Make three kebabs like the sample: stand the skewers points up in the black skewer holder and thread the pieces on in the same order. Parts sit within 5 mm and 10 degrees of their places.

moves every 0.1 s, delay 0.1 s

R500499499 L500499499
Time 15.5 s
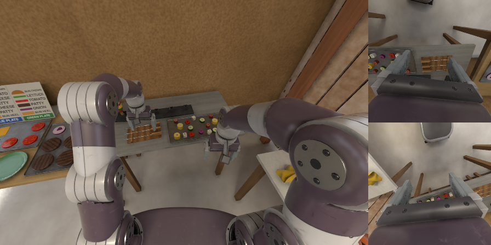C547 R534634324500600499400500500094e546535269 L449639368500600500400500500094e452549308

R500497499 L500496499
R500490499e500491500 L500490499e500491500
R500482499e500482500 L500481499e500482500
R500476498e500477500 L501475499e500478500
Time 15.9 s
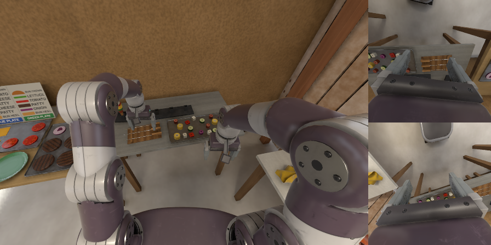C547 R534634324500600499400500500094e546535269 L449639368500600501400500500094e452549307

R500474498e500478498 L501474498e500478499
R501477499e500479499 L500477499e500479500
R501478499e500479501 L500478499e500479501
R500483499e499479503 L500482499e500480502
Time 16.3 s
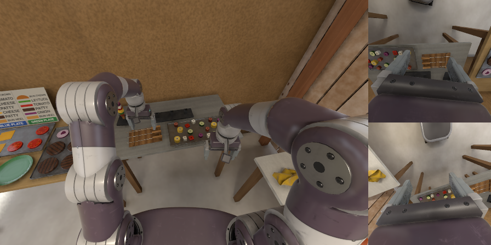C547 R534633324500600499400500500094e546536268 L449638368500600500400500500094e452550307

R500490499e499485504 L500490499e500486502
R500497499
hold
hold
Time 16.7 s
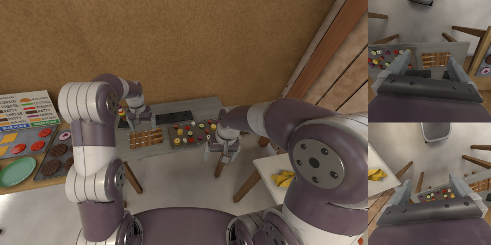C547 R534635324500600499400500500094e546535270 L449640368500600500400500500094e452550308

hold
R505499496 L500498497502503502460
R511500494 L500499495503508504460
R520501490501503500500 L499500491505515508460
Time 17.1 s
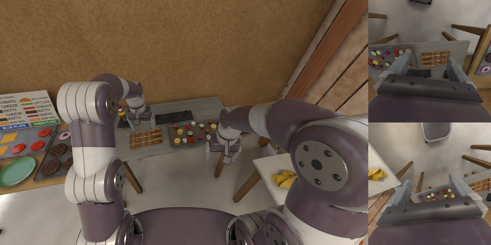C547 R536635323500600499400500500094e546535269 L449639368498600502400498503074e452549307

R526501487501506500500 L499500488508521511478
R529500485500510500500 L500500486510527513500
R529500485500514499500 L500500484510531513500
R528500487500517499500 L500500484510535511500
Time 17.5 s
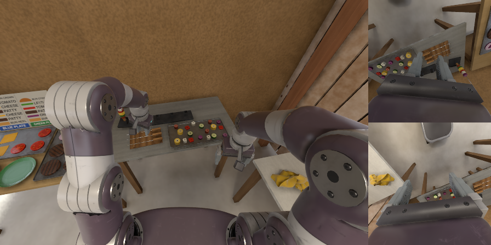C547 R546635319499600500401499512094e547535264 L449640363485597517409479535037e455544300

R526500488500519499500 L501501484510537510500
R525500488500519499500 L502501483511538508500
R525500487500519499500 L504500483511537505500
R526500487500519499500 L505500483511537503500
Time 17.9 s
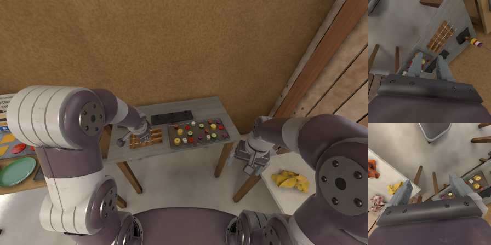C547 R558635314499600501407499538094e548535260 L450641357488590541444460572037e455539288

R526500487500519499500 L505501483513538502500
R525500488499519499500 L506500483514537500500
R525500489499518499500e500499501 L509500482515537497500e485504492
R523500490500517499500e501496504 L509500482515535492500e480511499
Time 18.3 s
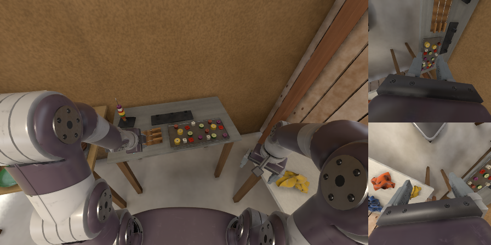C547 R569636309500600500422499562094e548535259 L452641350513580558490443582037e451536280

R520500490500515500500e501497503 L510500481514533487500e474515510
R514499493499510499500e501499502 L509498482512528484500e468516519
R508499496499506499500e500500501 L507498485510523483500
R504499498e500500501 L504498490507516486500
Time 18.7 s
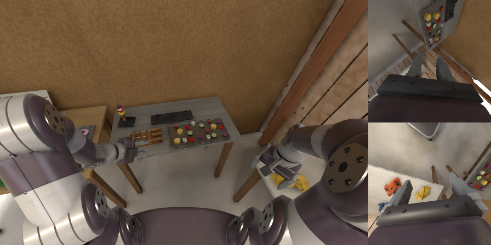C547 R576635306500600500434500575094e548533260 L456640342554562557513427567037e440541283

Re500500501 L502499494504509491500
L501500497502504496500
R501500499
hold
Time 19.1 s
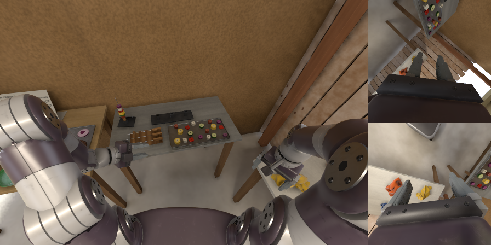C547 R577635305500600500435500576094e549533260 L458640339567552553513422561037e432545289

L500499500500500500500
hold
hold
B505503497
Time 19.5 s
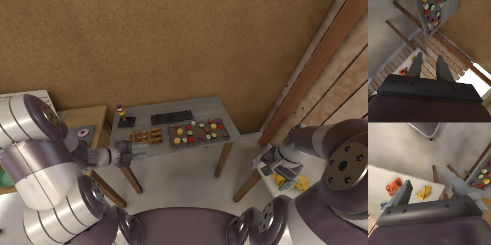C547 R577635305500600500435500576094e548533260 L458640339567552553513422561037e432546289

B514509493
B524516488
B534522483
B542527479
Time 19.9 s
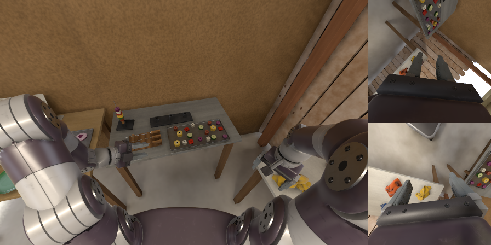C547 R576635306500600501435499576094e548533261 L457639340567552553513422561037e432546289

B548531476
B552533473
B555534472
B556535472
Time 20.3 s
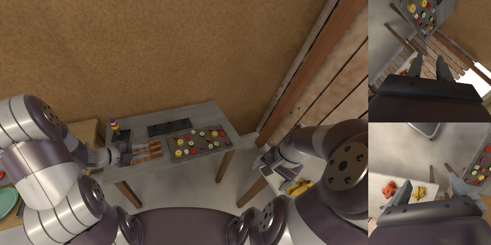C547 R577635306500600500435500576094e550533258 L458640339567552553513422561037e434546286

B554534473
B551532474
B546529477
B538525481
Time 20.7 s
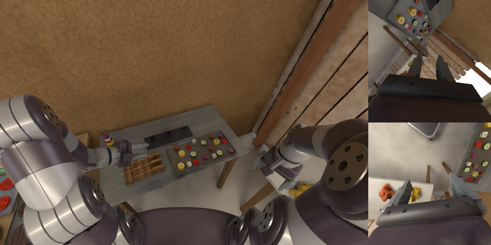C547 R577635305500600500435500576094e551533257 L458640339567552553512422561037e434546285

B530520484
B520513489
B511507494
hold
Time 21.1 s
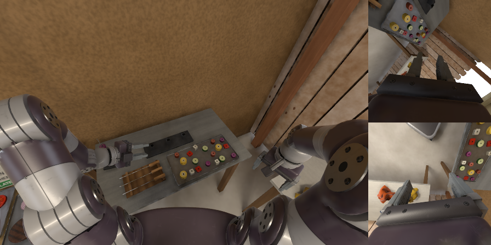C548 R577635305500600500435500576094e550533257 L458640338567552552512422562037e434545287

hold
hold
hold
hold
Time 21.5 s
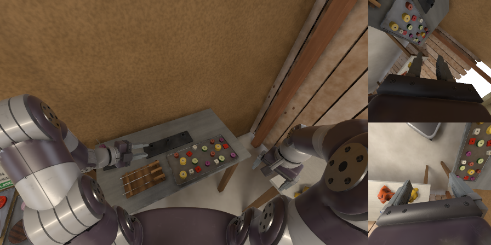C547 R577635306500600500435500576094e548533260 L457640339567552553513422561037e432546290

L499505501498499499500
L499512499495498497500
L499524498490496494500
L498535498486495492500
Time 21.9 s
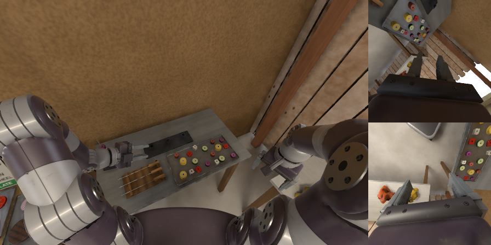C547 R577635306500600500435500576094e548533260 L457644339568553551509425566037e430547291

L497544498483493491500
L496549498481491491500
L496551498480491492500
L497551498480490492500
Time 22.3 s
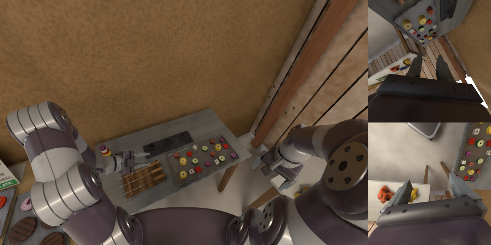C547 R577635305500600500435500576094e548533260 L456663338570555545491445583037e421561304

L497552497480489493500
L496552497480488495500
L496551498480488496500
L496551498481488497500
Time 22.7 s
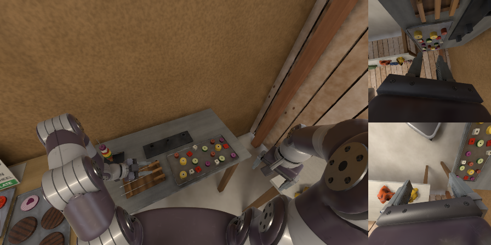C547 R577635305500600500435500576094e548533260 L454686338570560538472473592037e414581315

L496546498483488498500
L496539499486489499500
L497528499490492499500
L498517499494495500500
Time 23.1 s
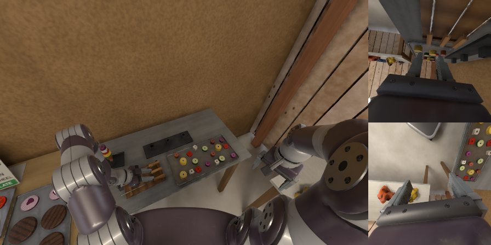C547 R577635305500600500435500576094e549533260 L453705338567565535457496590037e412598320

L499507499497498501500
hold
hold
L501499499500500500500
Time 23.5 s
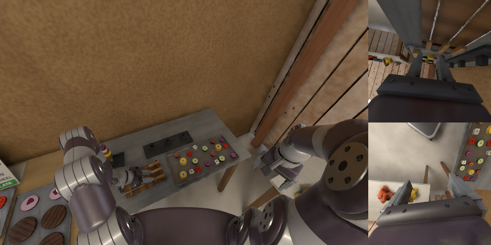C547 R577635305500600500435500576094e548533260 L452708338566567534454500589037e411601321

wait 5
L500498498
hold
hold
hold
L505506501
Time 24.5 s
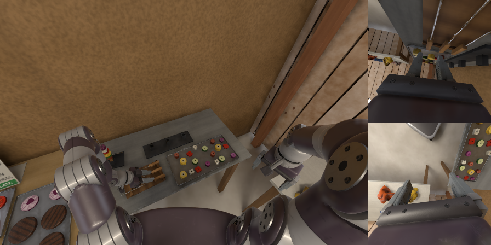C547 R577635305500600500435500576094e548533260 L452708337566567534454500589037e411601321

L509514502
L511521502500499500500
L511525502
L507522501
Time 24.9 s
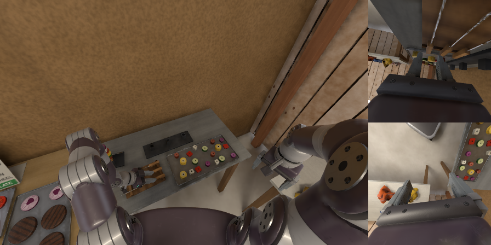C547 R577635305500600500435500576094e548533260 L455714338566567534454500589037e414607323

L502514499
L500506499
L500502499500500501473
hold
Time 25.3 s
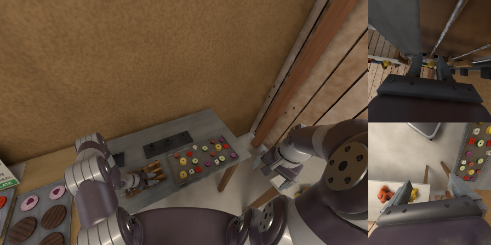C547 R577635305500600500435500576094e548533260 L457721339566567534454500589037e415614324

hold
hold
L500498499
L500494499500500500493
